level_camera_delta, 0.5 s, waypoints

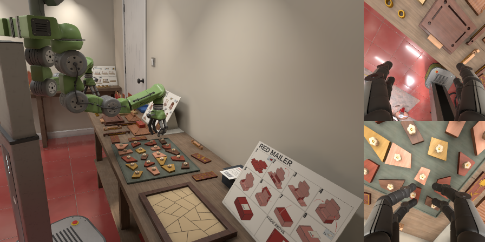R -123 533 1413, -1 100 -1, -83 0 56, 31, tips 18 -23 147, 18 24 146, -18 24 146, -18 -24 146. L -672 434 1844, 0 100 0, 90 0 -43, 126, tips 18 74 147, 18 -74 147, -18 -74 147, -18 74 147. Base. Camera 640, 1 30 95, 100 -4 0

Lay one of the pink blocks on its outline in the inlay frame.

R502567494501500499501i500501501m500501501r500500501 L500500499 B500500500
